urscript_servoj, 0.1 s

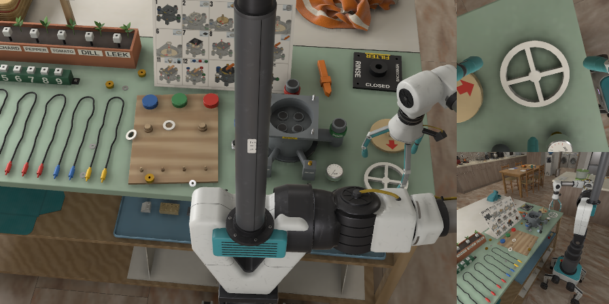R joints 71 88 -65 120 -91 91 84, 376 -380 87, 0 0 -100, -60 80 0, 135, tips 0 -73 200, 64 37 200, -64 37 200. Torso joints 291. Base. Camera -519 -12 1411, 57 4 -82, 4 -100 -2
servoj([1.2378, 1.5429, -1.1381, 2.0891, -1.5830, 1.5908, 1.4732])
rq_move(58)
set_thumb([0.000, -0.073, 0.200])
set_index([0.064, 0.037, 0.200])
set_middle([-0.064, 0.037, 0.200])
set_torso([0.291])
set_base([0.000, 0.000, 0.0000])

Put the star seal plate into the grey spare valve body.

servoj([1.1700, 1.5446, -1.1855, 2.0864, -1.6424, 1.4861, 1.4727])
rq_move(85)
set_thumb([0.000, -0.062, 0.200])
set_index([0.055, 0.031, 0.200])
set_middle([-0.055, 0.031, 0.200])
set_base([0.000, 0.000, -0.0001])
